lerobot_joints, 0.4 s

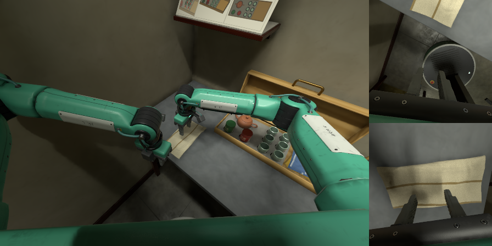R joints 75 20 -88 91 -104 87 18, 580 -30 64, 0 -1 -100, -80 60 0, 54. L joints 94 32 -104 131 -95 79 -108, 382 85 129, -1 1 -100, -46 -89 0, 28. Torso joints 633. Base. Head -3 49. Camera 131 -4 623, 66 -3 -75, -5 -100 0
{"right_j1.pos": 75.3, "right_j2.pos": 20.5, "right_j3.pos": -88.2, "right_j4.pos": 91.2, "right_j5.pos": -103.9, "right_j6.pos": 87.3, "right_j7.pos": 18.1, "right_grip.pos": 49, "left_j1.pos": 93.7, "left_j2.pos": 31.9, "left_j3.pos": -104.1, "left_j4.pos": 130.9, "left_j5.pos": -95.1, "left_j6.pos": 79.0, "left_j7.pos": -108.1, "left_grip.pos": 26, "t1.pos": 632.8, "forward.pos": 0.0, "left.pos": 0.0, "turn_left.pos": 0.0, "pan.pos": -2.8, "tilt.pos": 48.6}

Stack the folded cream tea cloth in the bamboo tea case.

{"right_j1.pos": 74.3, "right_j2.pos": 19.6, "right_j3.pos": -88.2, "right_j4.pos": 90.9, "right_j5.pos": -105.2, "right_j6.pos": 87.1, "right_j7.pos": 25.6, "right_grip.pos": 49, "left_j1.pos": 93.7, "left_j2.pos": 31.9, "left_j3.pos": -104.1, "left_j4.pos": 130.8, "left_j5.pos": -95.1, "left_j6.pos": 79.0, "left_j7.pos": -108.1, "left_grip.pos": 26, "t1.pos": 632.8, "forward.pos": 0.0, "left.pos": 0.0, "turn_left.pos": 0.0, "pan.pos": -2.8, "tilt.pos": 48.6}
